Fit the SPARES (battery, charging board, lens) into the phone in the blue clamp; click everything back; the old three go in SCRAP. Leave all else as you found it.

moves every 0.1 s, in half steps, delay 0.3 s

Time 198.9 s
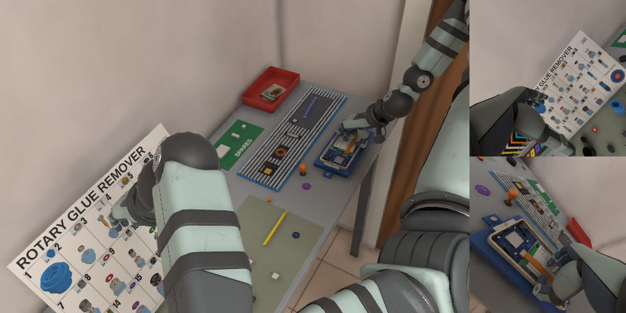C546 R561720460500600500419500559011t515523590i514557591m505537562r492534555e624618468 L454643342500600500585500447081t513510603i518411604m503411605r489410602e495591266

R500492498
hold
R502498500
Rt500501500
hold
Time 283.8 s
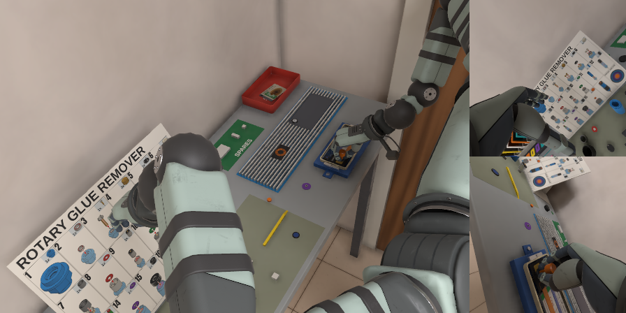C546 R552716444490599513402488515000t510534603i519547605m505540603r492536547e612619470 L454642342500600500585500447081t513510603i518411604m503411605r489410602e495591267

R502490498t502510497m500497499
R502490498t502507497i499494498m500498499
Re508498499
R500496500
hold
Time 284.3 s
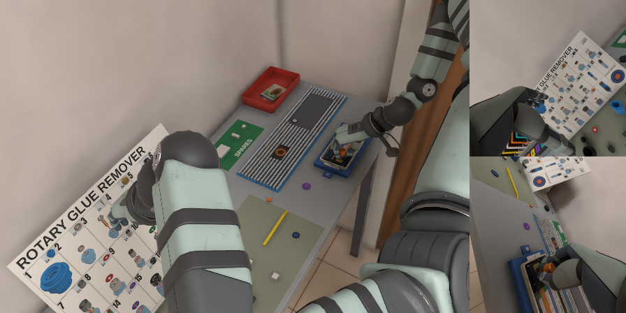C546 R552714444492599513402490515000t511534604i520547605m505541604r492536547e613617470 L454642342500600500585500447081t513510603i518411604m503411605r489410602e495591266

R502498498
hold
hold
hold
hold
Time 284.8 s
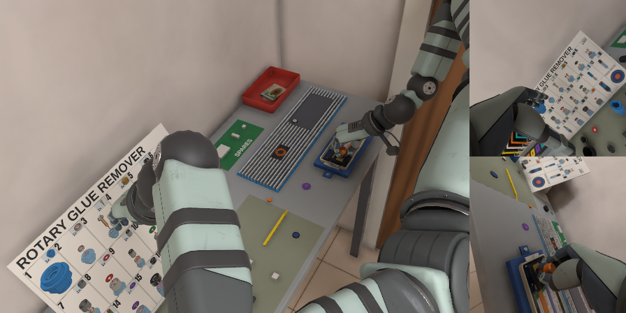C546 R552713444492599513402490515000t511534603i520547605m505541604r492536547e615617469 L454642342500600500585500447081t513510603i518411604m503411605r489410602e495591266

hold
R500504500500498500500
R500508500502494500500
R500506500
R500504500
R500506500t501508498i499495499
R500508498
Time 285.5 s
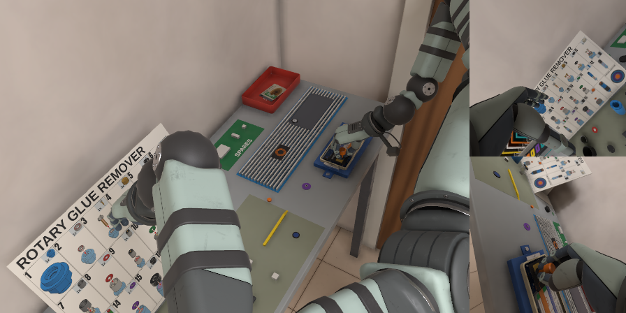C546 R552714444491599514401490512000t511534603i520547605m505541604r492536547e614617470 L454642342500600500585500447081t513510603i518411604m503411605r489410602e495591266

hold
R504506499
R504510501t502510496i499495498m500497498
R506516501t502512496i499494498m500496498
R508520503
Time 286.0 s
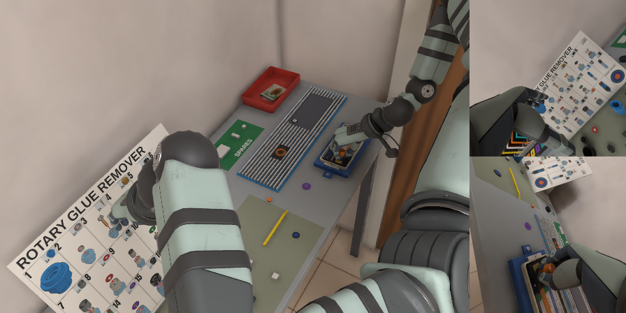C546 R552715444491599514401489512000t511534604i520546606m505541604r492536547e613618470 L454642342500600500585500447081t513510603i518411604m503411605r489410602e495591266

R510526503t503512495i498493497
R510528503
R510532503
hold
hold
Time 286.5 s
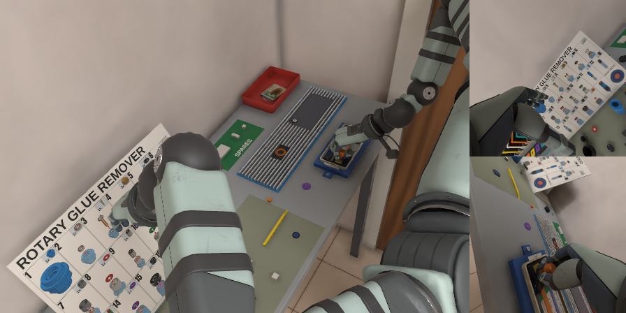C546 R551716444489598514402487513000t510534603i520546605m506540603r492536547e613619470 L454642341500600500585500447081t513510603i518411604m503411605r489410602e494591267

hold
R511532506
R511534506
hold
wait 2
R510522503
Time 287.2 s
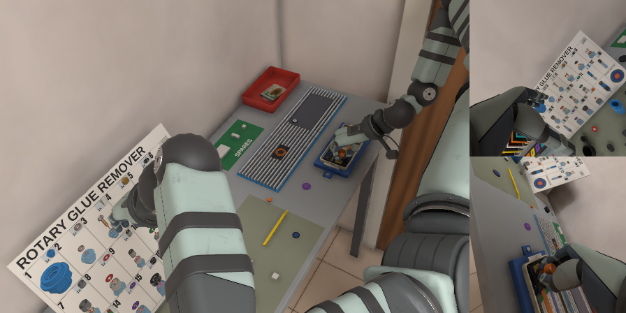C546 R551716444489598514402487513000t510533603i519546605m505540603r492536547e613620470 L454642341500600500585500447081t513510603i518411604m503411605r489410602e494591267

R508512503
R506504501
R506500501
R504500501
R504500499
R504502499t503512496
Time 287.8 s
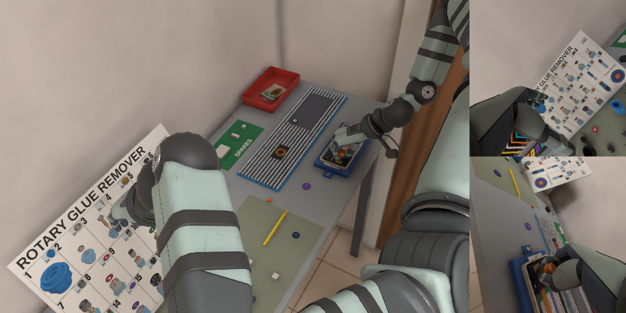C546 R551715444491599514401489512000t510533603i520546605m505540603r492536547e613619470 L454642342500600500585500447081t513510603i518411604m503411605r489410602e495591267

R504504501t503510497i499493498m499498499
R504510501t502509498i499494498
R506516501t502510497i499493498
R508522503t503511496i498493497m500497498
R508528503t503512495
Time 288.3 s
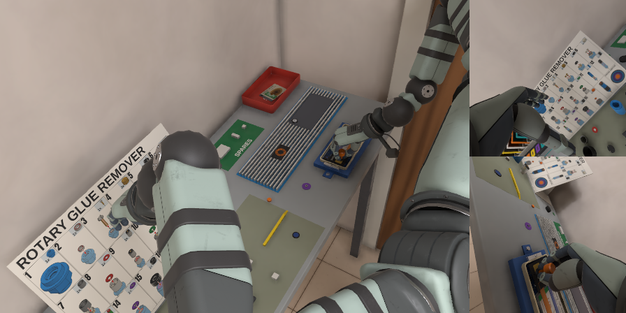C546 R552715444491599514401489512000t511534603i520547605m505540603r492536547e613618470 L454642342500600500585500447081t513510603i518411604m503411605r489410602e495591266

R510532503
R509534505t504512496
hold
hold
hold
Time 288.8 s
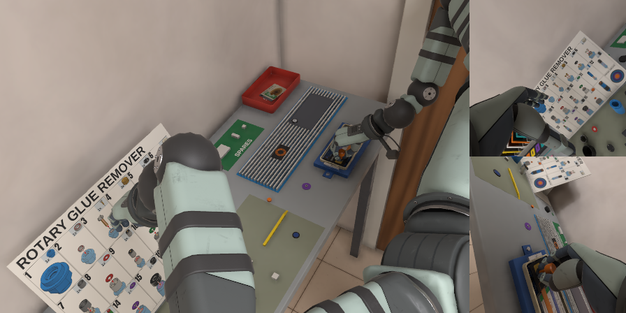C546 R551716444489598514402487513000t510534603i519547605m505540603r492536547e613620470 L454642341500600500585500447081t513510603i518411604m503411605r489410602e494591267

R507526505
R504518503
R504508503
R504498503
R504494503
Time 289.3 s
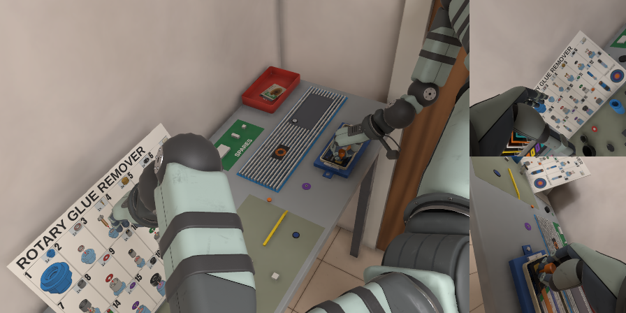C546 R552716444489598514402487513000t510534603i519547605m505540603r492536547e613620470 L454642341500600500585500447081t513510603i518411604m503411605r489410602e494591267

R502490500
R500474500t502507498i499493498m500498500e515484494
R496464501e513468496
R496474501
Ri499494498
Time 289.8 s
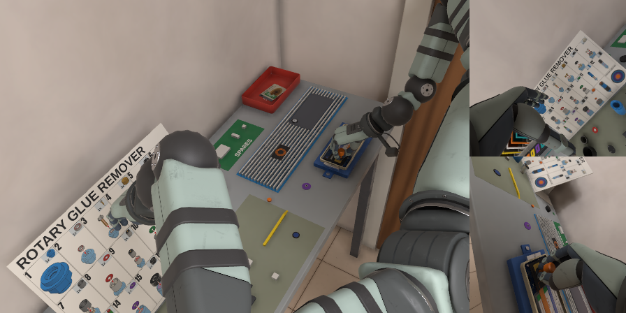C546 R551715445491599514401490512000t511535603i520548605m505541603r492536547e613617470 L453642342500600500585500447081t513510603i518411604m503411605r489410602e495591266

hold
hold
hold
hold
R494490497498500502500
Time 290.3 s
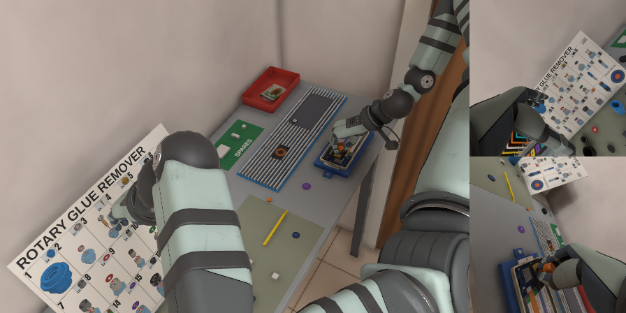C546 R551710445491599514401490512000t511534604i521547605m506541604r492536547e615613469 L454642342500600500585500447081t513510603i518411604m503411605r489410602e495591266

R482480497496500501500
R462480497496498501500
R444486496496498501500
R426494497
R412496495496500501500
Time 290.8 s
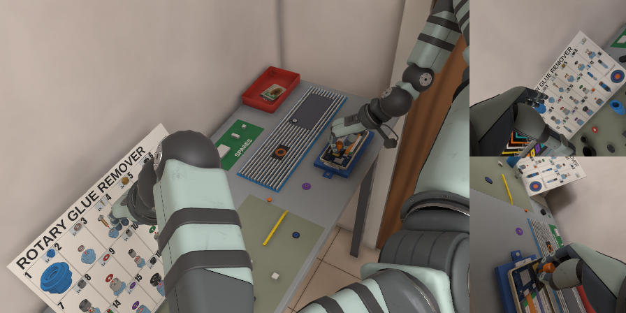C546 R549708445491599512401489513000t511534604i521547605m506541604r492536547e614610469 L454642342500600500585500447081t513510603i518411604m503411605r489410602e495591266

R408498493
R410500495496498501500
R412504495494498501500
R416512496
R428522498496500501500
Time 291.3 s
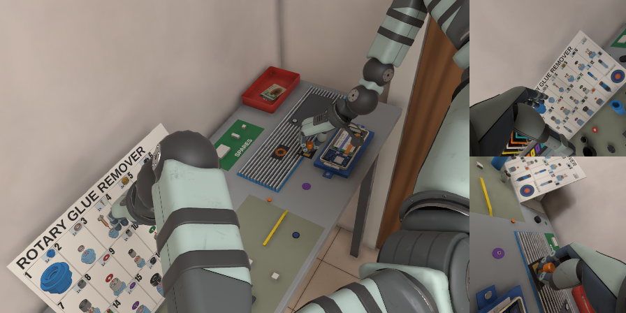C546 R528706444490599509401489512000t511534604i521547605m506541604r492536547e589604466 L454642342500600500585500447081t513510603i518411604m503411605r489410602e495591266

R442532498496500501500
R462536499496500501500
R480534501
R494526501498498502500
R500520500
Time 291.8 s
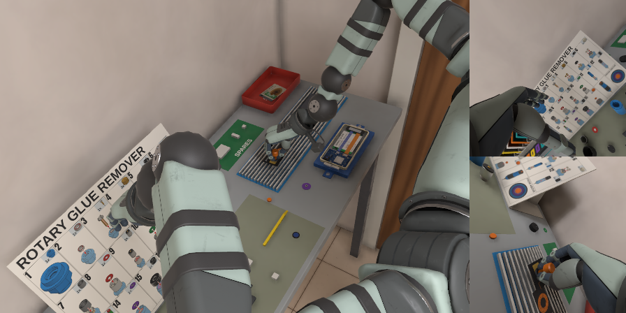C546 R508710444490599505401490512000t511534604i521547605m506541604r492536547e571607460 L454642342500600500585500447081t513510603i518411604m503411605r489410602e495591266

R502514500
R502512500
R502510500
R504508501
R504508499t501509496m499497498
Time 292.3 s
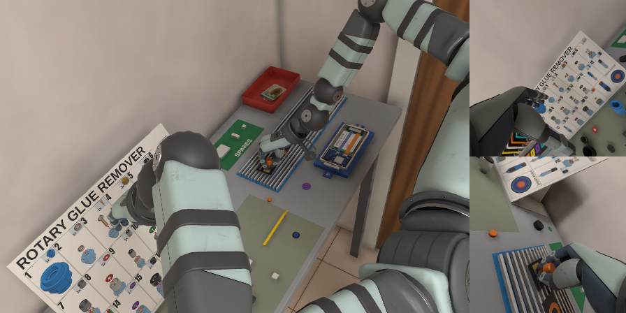C546 R503718443490599502401489511000t511534604i521547605m506541604r492536547e567614459 L454642342500600500585500447081t513510603i518411604m503411605r489410602e495591266

Rt501511496
Rt502512495i498494497m499496497
R504508501i498494498
hold
Ri498493498
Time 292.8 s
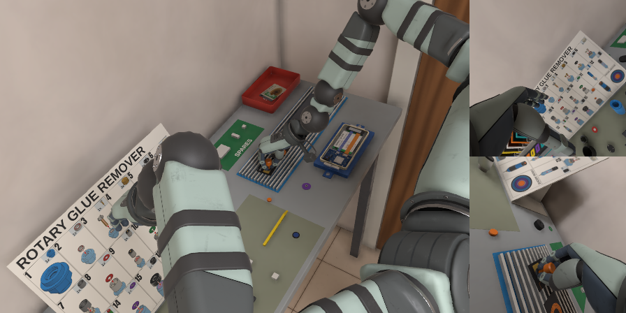C546 R503719443489599503401489511000t511534604i521547605m505540603r492536547e567615459 L454642342500600500585500447081t513510603i518411604m503411605r489410602e495591266

R504508501502500500500
R506508499508500511500e509526507
R510510497517500525500e512540512
R514510498520502531500
R514512498520502531500
R514514498522500529500
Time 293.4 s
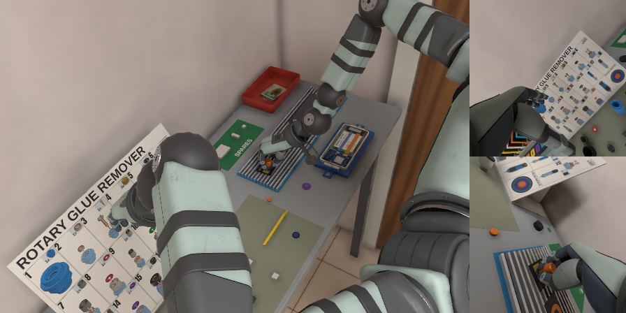C546 R503719443483598507402482510000t510534603i520547605m504541603r492536547e567616459 L454642342500600500585500447081t513510603i518411604m503411605r489410602e495591266

R512512500520500527500
R512512502512500516500
R508510503505500507500
R506502503
R504494503500500498500t502509496i498490496
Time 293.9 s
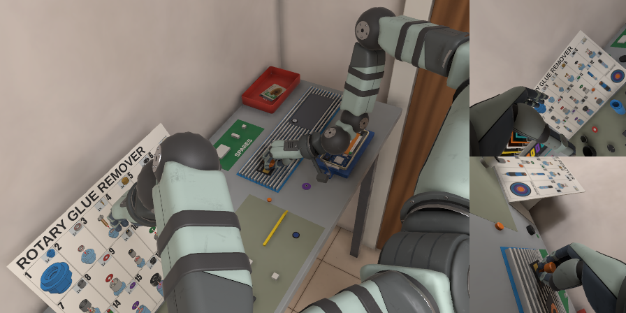C546 R504719442457587523411455505000t510535603i520548606m504541603r492536547e567630459 L454642342500600500585500447081t513510603i518411604m503411605r489410602e495591266

R500486502492500487500
R496478501483500475500t501508498i498491497m500497499
R496474501482500471500t501508498i499493498
R496476501480500469500m500499500
R495482503480500469500t501509497m500498499
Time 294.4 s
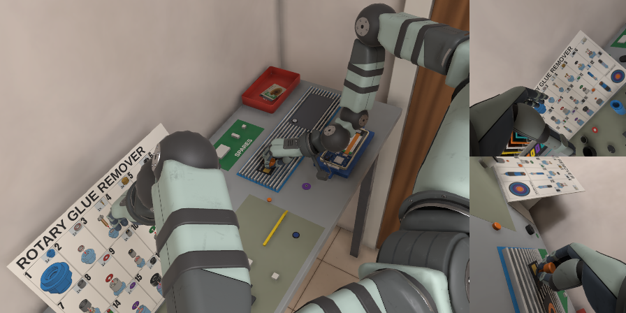C546 R504718443462590520409460507000t511534603i520547605m504540603r492536547e567628459 L453642342500600500585500447081t513510603i518411604m503411605r489410602e495591266

R495486505482500469500t502511496i498493497m500497498
R499492504489500480500t501509496
Rt501507497i498494498m500498499
hold
R504498499500500500500i499494498
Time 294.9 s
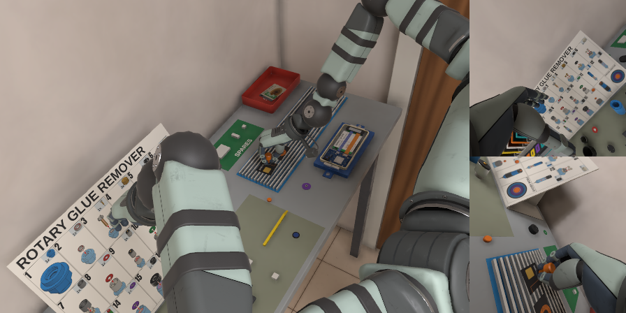C546 R503713443488599504401488511000t511534604i520547606m505541603r492536547e568610459 L454642342500600500585500447081t513510603i518411604m503411605r489410602e495591266

hold
hold
R497500504495494493500
R495498507492488487500
R497496506493490491500
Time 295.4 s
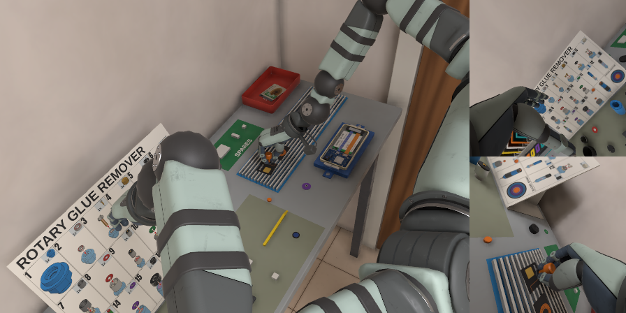C546 R503713443490599503401489512000t510534603i520547605m505540603r492536547e568609459 L454642342500600500585500447081t513510603i518411604m503411605r489410602e495591266

hold
R502498500500500500500
hold
hold
hold
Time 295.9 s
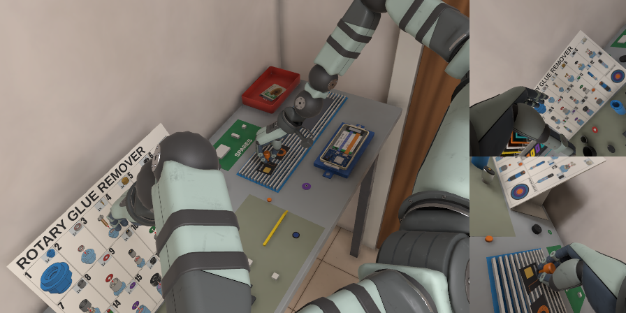C546 R503713444496600498400496506000t510534603i520547605m505540603r492536547e568607458 L454642342500600500585500447081t513510603i518411604m503411605r489410602e495591266

R502514500
R504526501
R504526501
R502520500
R502516500
R502512500
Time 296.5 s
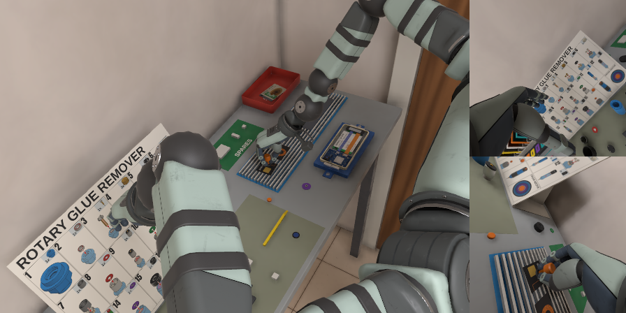C546 R503716444496600498400496506000t510534603i520547605m505540603r492536547e567610458 L454642342500600500585500447081t513510603i518411604m503411605r489410602e495591266

R502508500
R502508500
Rt502510497i498493498
R504508501t502511496i498493497m500498499
Rt503512496
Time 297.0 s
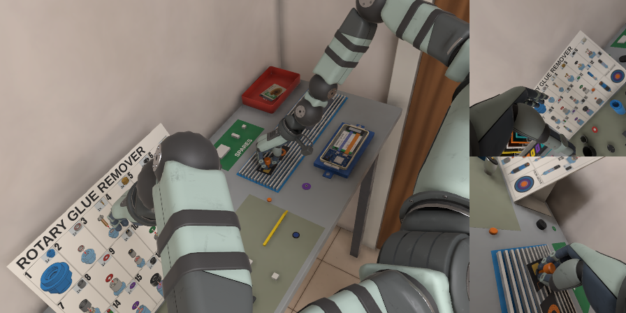C546 R502719444495600498400495506000t510534603i520546605m505540603r492536547e566613458 L454642342500600500585500447081t513510603i518411604m503411605r489410602e495591266

R504510501
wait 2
R502502500t502506499i499496499m500499500
R502498500t500499500i500499500m500499500
R502496498i500501500m500501500
R502496498t500500499i500499500m500499500
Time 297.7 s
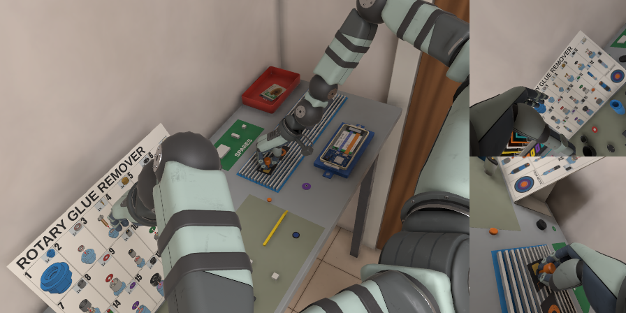C546 R503719444495600498400495506000t510534603i520547605m505540603r492536547e566613458 L454642342500600500585500447081t513510603i518411604m503411605r489410602e495591266

Rt500501500i500500499m500500499e504502503
R502494498t499500500m500501500
R504496499t500496500i500504500m500505500
Rt501491500i500509500m500513501r500499503
Rt502487500i500513500m500520501r500499504
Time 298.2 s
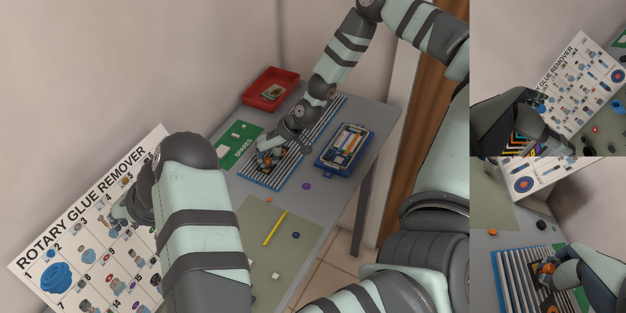C546 R502719444496600498400496506000t510532604i520547605m505540603r492536547e566613458 L454642342500600500585500447081t513510603i518411604m503411605r489410602e495591266

Rt502487501i500516499m500519502r500499505
Rt502492501i499513499r500499505
Ri500503500m501504501r500499504
Ri500497501r500499503
Rm500499500
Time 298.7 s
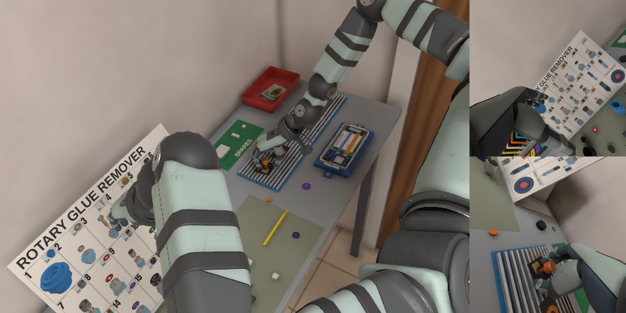C546 R502719444496600498400496506029t511519604i520563605m505561605r492535551e566613458 L454642342500600500585500447081t513510603i518411604m503411605r489410602e495591266

Rm500499500r500500501
R502498500
hold
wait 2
R502496500
R502488500
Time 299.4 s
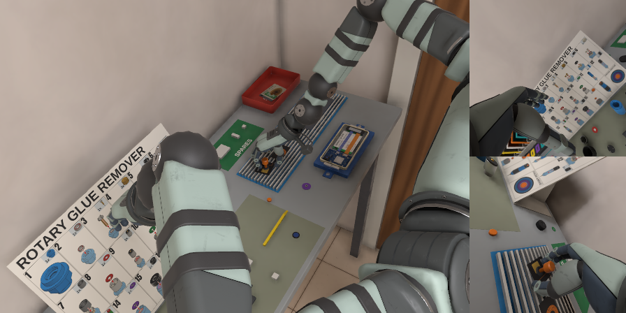C546 R502718444496600498400496506032t512517605i520562606m505562605r492534555e566612458 L454642342500600500585500447081t513510603i518411604m503411605r489410602e495591266

R502480498
R502472498
R502466498
R502478500
R502492500
hold
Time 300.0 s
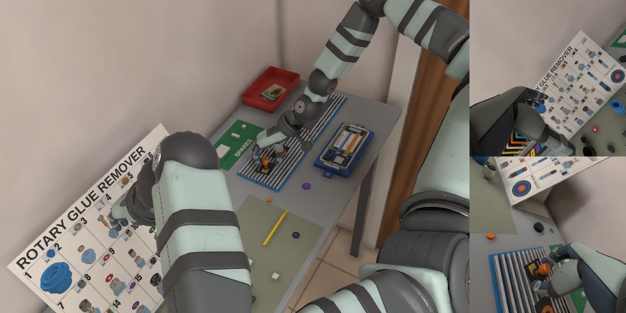C546 R502715444496600498400496506032t512517605i520562606m505562605r492534555e567609458 L454642342500600500585500447081t513510603i518411604m503411605r489410602e495591266

hold
R502492502506500503500t500502500i500498500m500498500
R501484506512500504500t500504500i500495500m500495500
R499482508516500504500t500505499i500497499m500498499
R499484506513500506500t500501500i500499500m500499500
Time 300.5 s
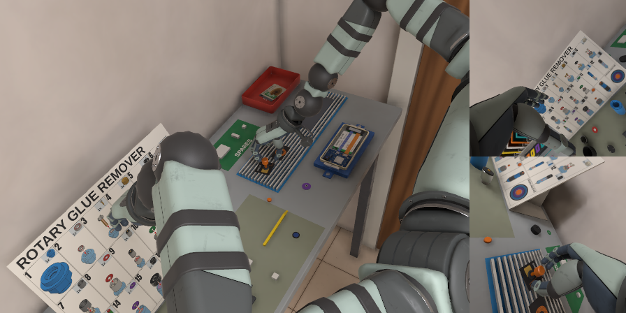C546 R502712444496600498400496506032t512517605i520562606m505562605r492534555e568607458 L454642342500600500585500447081t513510603i518411604m503411605r489410602e495591266

R501488504510500503500t500501500i500499500m500499500
R502494502t501505499i500496500m500497500r500500499
Rt500501500i500499500m500499500r500500501
R502498500t500503500i500499500m500499500r500500501
Rt500498500i500501500r500500501
